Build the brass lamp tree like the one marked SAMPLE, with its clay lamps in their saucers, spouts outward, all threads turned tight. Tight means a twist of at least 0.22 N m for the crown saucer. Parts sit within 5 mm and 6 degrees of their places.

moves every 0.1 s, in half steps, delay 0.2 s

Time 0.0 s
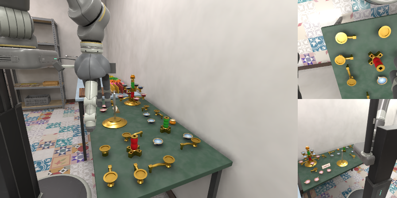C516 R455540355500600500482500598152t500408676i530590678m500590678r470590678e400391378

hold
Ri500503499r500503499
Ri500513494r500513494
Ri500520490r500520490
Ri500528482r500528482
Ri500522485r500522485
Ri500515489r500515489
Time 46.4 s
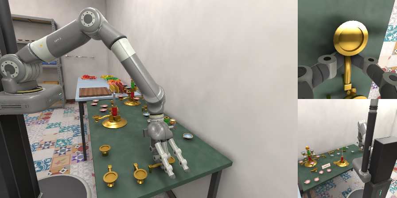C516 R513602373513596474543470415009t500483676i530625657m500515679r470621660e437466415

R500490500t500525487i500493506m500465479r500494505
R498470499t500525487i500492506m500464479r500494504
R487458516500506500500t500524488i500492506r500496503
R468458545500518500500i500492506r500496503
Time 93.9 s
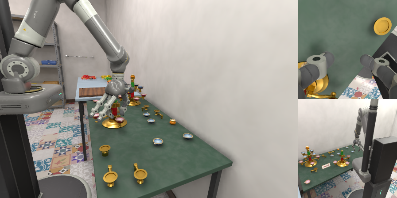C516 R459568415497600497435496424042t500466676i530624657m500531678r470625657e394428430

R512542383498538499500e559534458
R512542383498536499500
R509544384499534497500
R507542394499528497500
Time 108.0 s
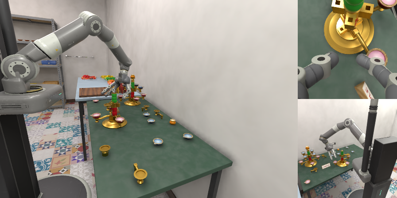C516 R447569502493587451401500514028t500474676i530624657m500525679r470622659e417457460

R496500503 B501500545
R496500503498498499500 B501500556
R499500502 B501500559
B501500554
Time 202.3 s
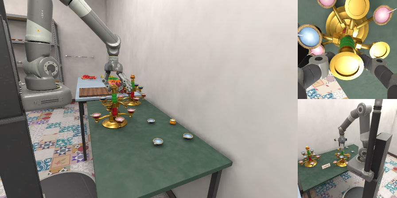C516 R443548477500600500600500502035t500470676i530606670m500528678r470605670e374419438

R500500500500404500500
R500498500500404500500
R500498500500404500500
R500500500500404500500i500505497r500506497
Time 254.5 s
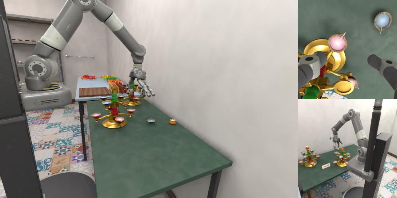C516 R480561491497600495583499445067t500454676i530622659m500544678r470625657e413433449

R576592478503498495500
R567588478505500494500
R555582481
R537564485503500495500
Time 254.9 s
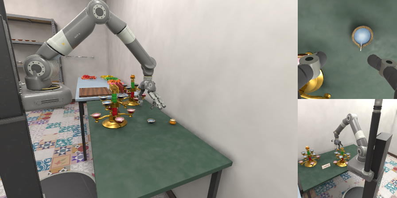C516 R498580486499600497584499446067t500454676i530622659m500544678r470625657e431446450

R523544489
R510520494
R503506499
hold
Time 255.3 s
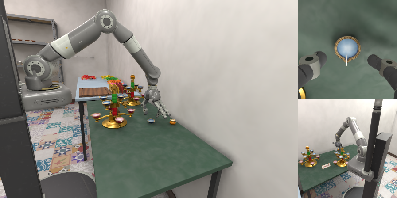C516 R506592483502600499584498446067t500454676i530622659m500544678r470625657e440456449

hold
R500520500
R500542500500502500500
R499544502
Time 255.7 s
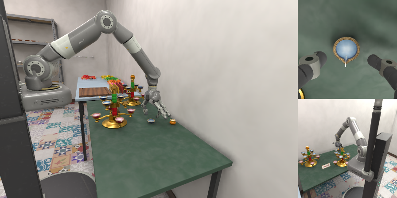C516 R506593483502600499584497446067t500454676i530622659m500544678r470625657e440457449

R499532502
R500520500
R500512500
R500506500
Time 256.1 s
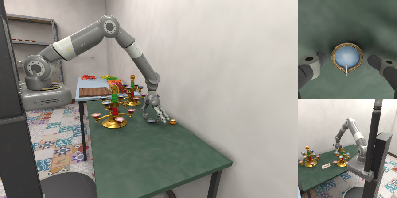C516 R506602483502600499583498445067t500454676i530622659m500544678r470625657e443462451

hold
hold
Rt500504500i500502498m500496500
Rt500512500m500488500
Rt500503499m500495499r500498502
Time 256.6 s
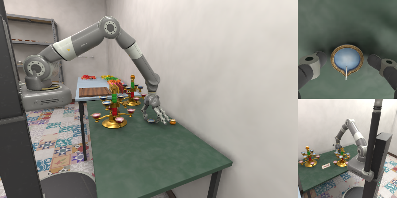C516 R506603483502600499583498445067t500454676i530622659m500544678r470625657e444463451

Rt500502500i500503497m500498500r500500501
Rt500501500m500498500
Rt500505500i500502498m500493499r500498502
Rt500508499i500498502m500488498r500494505
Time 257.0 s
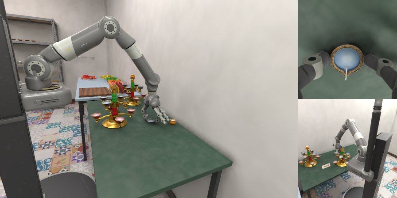C516 R506603483502600499583498445056t500459676i530621660m500538678r470625657e444463451

Rt500501500i500504496m500499500r500501499
Rt500503499i500503497m500495499r500501499
Rt500506499i500499500m500490498r500497503
R500496500i500492506r500492506
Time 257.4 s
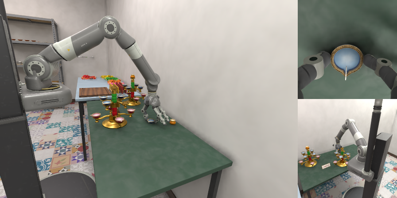C516 R506603483502600499583498445052t500461676i530621660m500536678r470622660e444463451

R500480500t500507499m500489498
R498460499500496500500t500508499i500492506r500492506
R489440495500480500500i500492505r500492505
R482424491500460500500i500492505r500492505
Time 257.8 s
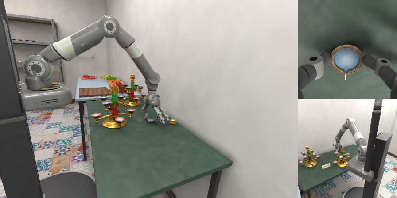C516 R506600483502600499584498445051t500461676i530615664m500535678r470615665e443462451

R473416486500442500500i500492505r500492505e464444452
R471414483502432501500i500492505r500492505
R468418479501430503500i500492505r500492505
R463426479499428502500i500491504r500492504
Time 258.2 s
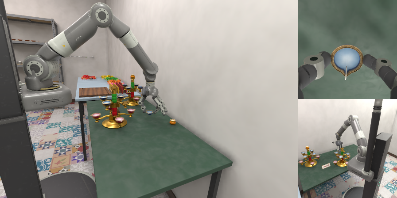C516 R501583481503600500597497477051t500461676i530606670m500536678r470606670e436451444

R458434481499426502500i500492504
R453440478501428503500
R446448477501428503500r500497501
R437456479499430502500
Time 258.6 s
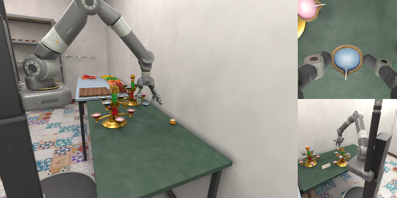C516 R493567477503600502595497532051t500461676i530596675m500536678r470597675e426440434

R428468484499432502500
R422478485501432503500e446470473
R421490487501438503500e451476477
R425498489501448503500
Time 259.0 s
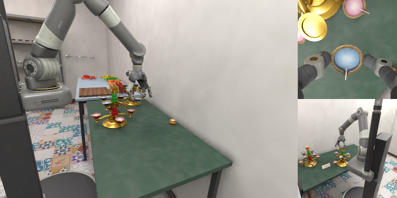C516 R479559473501600503565497576051t500461676i530595676m500536678r470595676e413431428

R438504493499464502500
R458504494499478502500
R479504496501488503500
R494502499
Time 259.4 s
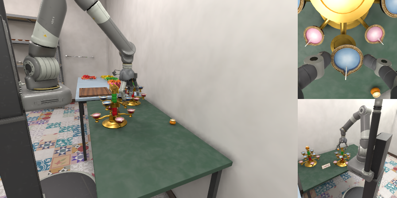C516 R464558470500600503535497594051t500461676i530595676m500536678r470595676e403426425

hold
R500498500499502502500
R500498500
hold
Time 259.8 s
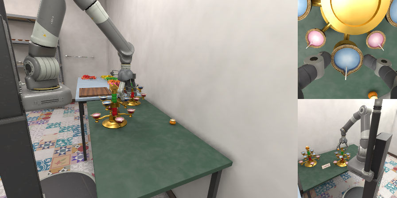C516 R462559470499600503532497595051t500461676i530595676m500536678r470595676e401425424

R500502500
R500508500498498499500
R499516502499498497500
R499518502
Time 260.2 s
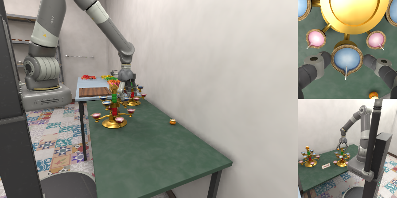C516 R462559470498600503532498595051t500461676i530595676m500536678r470595676e402425424

R498514499
R500510500
R500506500
R500502500
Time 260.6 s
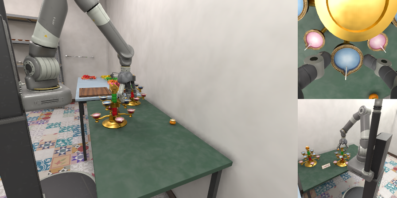C516 R462562470499600503532498595051t500461676i530595676m500536678r470595676e404426425

hold
hold
Rt500504499m500494499
Rt500501500m500499500
Rt500498500m500502500
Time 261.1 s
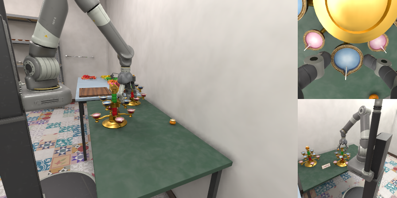C516 R462563470500600503532498595051t500461676i530595676m500536678r470595676e404427425

Rt500497500m500503500
Rt500496500m500504500
Rt500495500i500509496m500505500r500508496
Ri500517491r500517491
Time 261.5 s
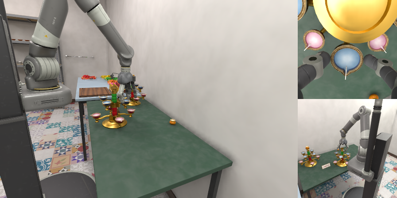C516 R462563470500600503532498595055t500459676i530595676m500538678r470595676e404427425

Rt500498500i500520488r500517491
Ri500519487r500516490
Ri500513490r500514489
Ri500509492r500511491
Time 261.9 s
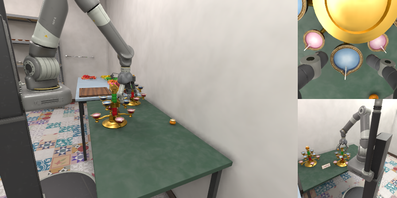C516 R462563470500600503532498595063t500456676i530612667m500542678r470611668e404427425

Ri500505495r500508493
hold
R500498500i500502498
R500482500r500501499
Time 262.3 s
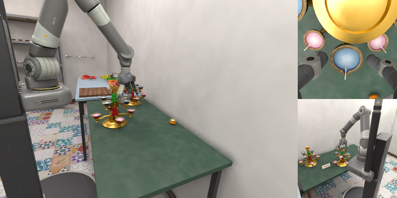C516 R462563470500600503532498595063t500456676i530623658m500542678r470623658e404427425

R500458500i500501500
R516458499500496500500
R547486495499490497500
R580516493499482497500
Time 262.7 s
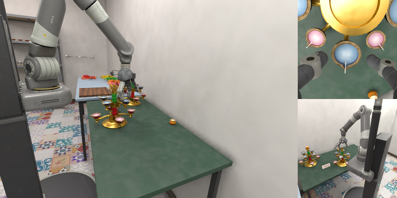C516 R462557470500600503531497595063t500456676i530625656m500542678r470624657e401425425

R601530495498474495500
R608536499497470492500
R606540507498466490500
R605544513500464491500e583562491
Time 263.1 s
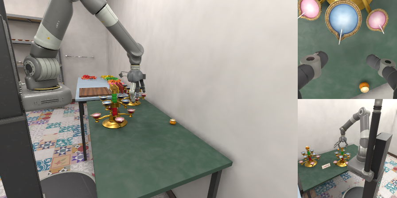C516 R481560469502600502516498599063t500456676i530625657m500542678r470624657e412431422

R604548517501462489500e580568493
R604552521502462487500e572570499
R603552523502462487500
R604552521504462488500
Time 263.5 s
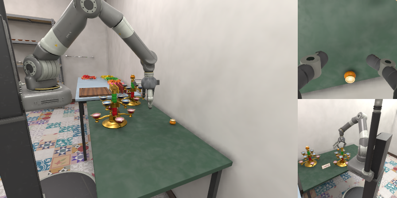C516 R504570472507600503488498599063t500456676i530625657m500542678r470624657e431444421

R604554517504464488500
R599550517504468488500
R593544516503472490500
R576536514505480491500
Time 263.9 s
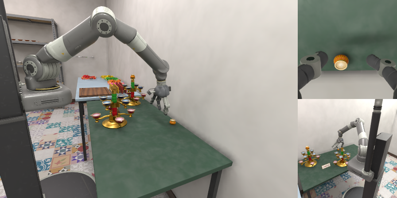C516 R526582476512599508461497592063t500456676i530625657m500542678r470624657e446462422

R555526510504488493500
R532512507503494495500
R513504505
hold
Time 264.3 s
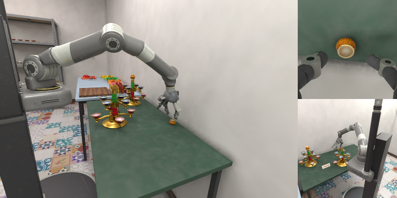C516 R541589479515598512450497586063t500456676i530625657m500542678r470624657e454478424

hold
hold
R504524504500506500500t500505500m500495500
R508546506500512500500
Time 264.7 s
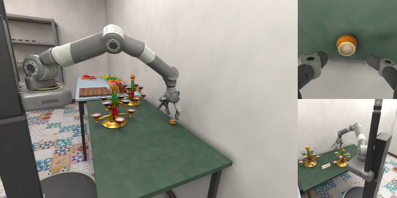C516 R542589479516598512449497586063t500456676i530625657m500542678r470624657e455479425

R507550508500510500500t500505500m500495500
R504534504t500506499i500499501m500492498r500499502
R502522501t500501500i500500499m500499500r500501500
R502514501t500501500
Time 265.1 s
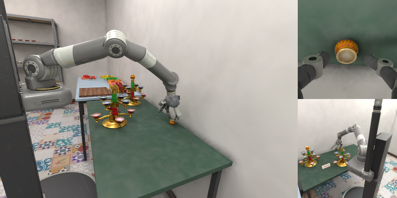C516 R543598480516598511455497589054t500460676i530625657m500538678r470624657e456484427

R500508500m500502501
R500502500i500505496
Ri500505496
hold
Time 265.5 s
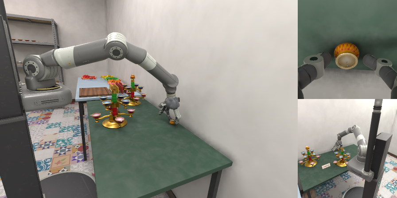C516 R544601480517598511455497589052t500461676i530620661m500536678r470624657e457486428

Rt500504500i500502498m500495500r500501499
Rt500512500m500488500
Rt500512500m500488500
Rt500501500m500498500r500501499
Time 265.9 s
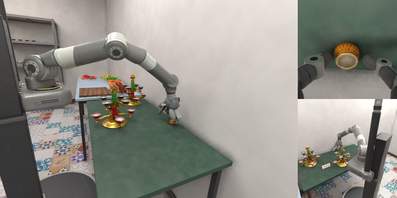C516 R544601480517598511455497589048t500463676i530624657m500534678r470624658e457486428

Rt500503499i500497502m500494498r500499500
Rt500506498i500493506m500490496r500496504
R500496500i500493506m500489497r500492506
R500480500t500507498i500492506r500492506
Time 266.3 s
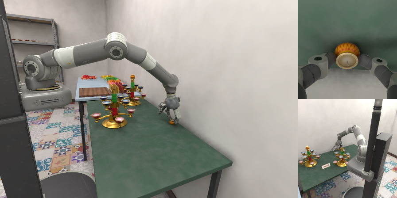C516 R544601480517598511455497589035t500469676i530623659m500527678r470621660e457486428

R493460501500502500500t500507498i500492506r500492506e491474491
R466446501500512500500i500492506r500492505e478442486
R436436499500526500500i500492505r500492505e461408489
R411426500500538500500i500492505r500493504e445388497
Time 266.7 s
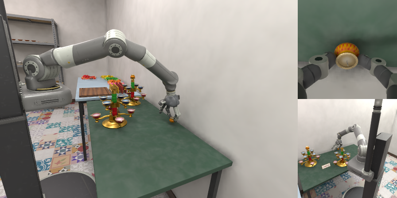C516 R542595481517598511456497590033t500470676i530613666m500526678r470612667e456483427

R400422499500546500500i500492505r500493504
R398422498499552502500i500492505r500493504
R399424496499556502500i500492504r500494503
R401424497499558502500i500496502r500496502
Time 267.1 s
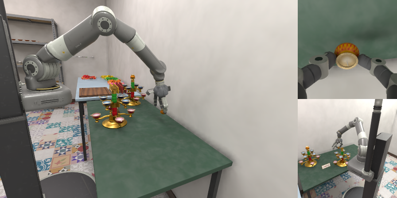C516 R523579480521598506485497599033t500470676i530604672m500526678r470603673e445460426

R401422497501560503500i500497501r500497501
R403424496500562504500i500497501r500497501
R403424496498562504500
R403424496498562504500i500497501r500497501
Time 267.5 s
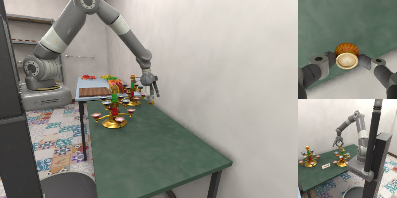C516 R501562479521598497529496596033t500470676i530598675m500526678r470598675e425439432

R402424495499562502500
R402426495499560502500
R399428496499560502500
R397438500501554503500
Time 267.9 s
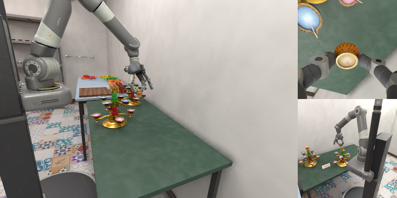C516 R480546477518598488569496572033t500470676i530594676m500526678r470594676e403426436

R395450503500548504500
R397468504500542504500
R406486504499534502500
R426498505499524502500
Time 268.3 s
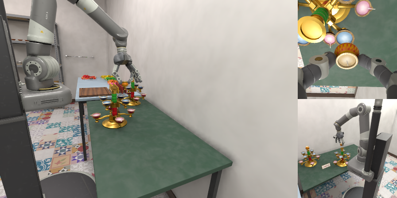C516 R457534477511598483592496540033t500470676i530594676m500526678r470594676e381420437

R451502504500516504500
R476502503
R493500501499502502500
hold
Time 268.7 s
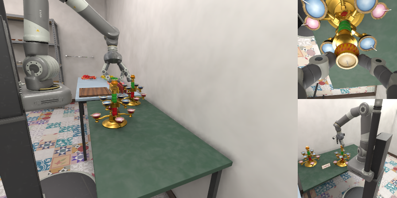C516 R443533477508598481597497524033t500470676i530594676m500526678r470594676e369418437

hold
R502508501
R502516501
R500518500
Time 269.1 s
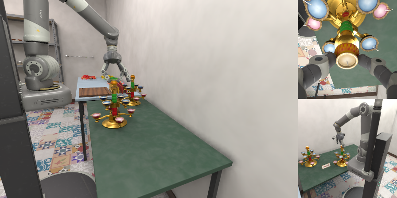C516 R442533477507598481597497524033t500470676i530594676m500526678r470594676e369418437

R500514500
R500510500501500498500
R500506500
R500502500
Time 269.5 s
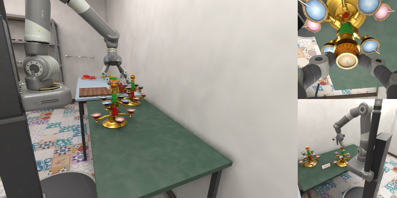C516 R442537477507598481597497524033t500470676i530594676m500526678r470594676e372418437

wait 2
Rt500503499m500495499
Rt500499500m500499500
Rt500498500m500501500
Rt500497500m500503500
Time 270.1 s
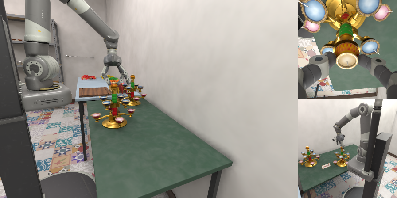C516 R442538477508598481597497524033t500470676i530594676m500527678r470594676e372418437

Rt500496500m500504500
Rt500492500i500509496m500509500r500509496
Rt500485500i500517491m500516500r500519489
Rt500487500i500517491r500520489
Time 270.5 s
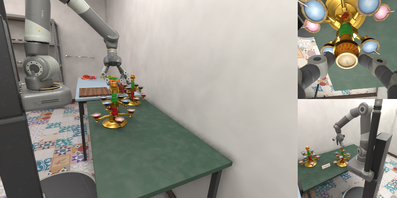C516 R442538477508598481597497524039t500467676i530594676m500529678r470594676e372418437

Ri500516490r500518488
Ri500515489r500513491
Ri500512491m500502500r500509492
Rr500506495
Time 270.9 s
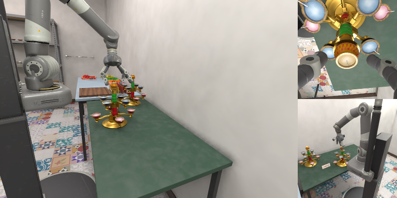C516 R442538477508598481597497524066t500454676i530612667m500544678r470615665e372418437

Ri500503497
Ri500502498r500502498
Ri500503497
R500498500i500505496
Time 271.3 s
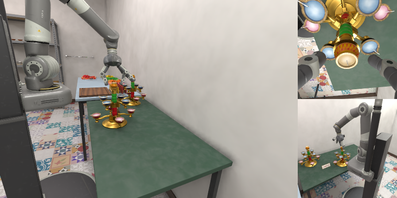C516 R442538477508598481597497524069t500453676i530622660m500545678r470624657e372418437

R500482500
R500458500i500503497
R484452510
R456466525504500502500
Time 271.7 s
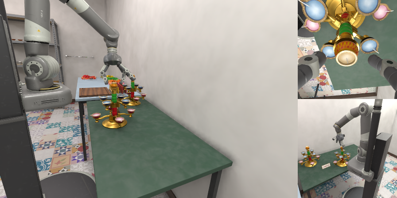C516 R443535477508598481597497524069t500452676i530625657m500545678r470624657e371418437

R429480543507500504500
R408484554509500505500e436504499
R396490559511500505500
R395494561514500507500
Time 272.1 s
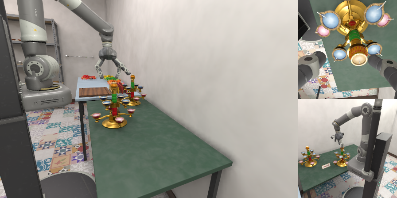C516 R431528484507599485597497524069t500452676i530625657m500545678r470624657e361418436

R393500560514500507500
R393504556514500507500
R394508550512500506500
R401508544510500507500e489502470
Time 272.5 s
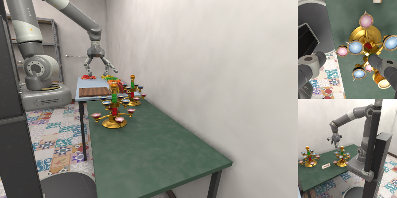C516 R408527497504600494597498524069t500452676i530625657m500545678r470624657e347420434

R419508535506500505500e515496470
R443508525e522496480
R466506514e518496491
R486502506
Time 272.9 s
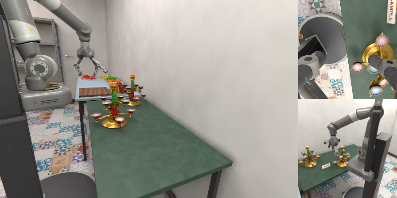C516 R388528506501600500597499524069t500452676i530625657m500545678r470624657e343420428

hold
hold
hold
hold
